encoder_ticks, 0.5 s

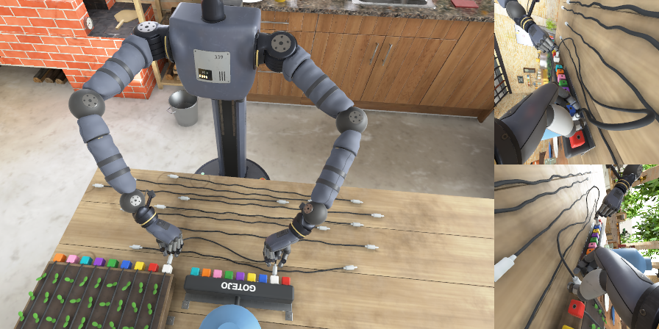R joints 87 18 -133 67 3 12 48, 653 -56 44, 52 3 -85, -7 100 0, 10, tips 16 29 124, 16 65 125, 7 44 67, -10 41 60, -22 40 54. L joints 62 52 -89 72 130 -25 -116, 636 289 44, 60 4 -80, -6 100 0, 11, tips 15 -29 124, 15 -66 125, 7 -44 68, -10 -41 60, -22 -40 54. Torso joints 749. Base. Camera 971 241 990, -61 -8 -79, -14 99 1
3035,2257,536,2811,2081,2181,2596,10,16,29,124,16,65,125,7,44,67,-10,41,60,-22,40,54,2749,2645,1033,2872,3530,1760,727,11,15,-29,124,15,-66,125,7,-44,68,-10,-41,60,-22,-40,54,749,0,0,2048

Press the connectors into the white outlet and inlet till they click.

3036,2259,536,2820,2080,2175,2595,8,15,31,124,15,62,125,6,44,73,-10,39,65,-21,39,59,2745,2648,1034,2878,3529,1763,726,8,15,-32,125,15,-62,126,6,-44,73,-10,-40,66,-21,-39,59,749,0,0,2048
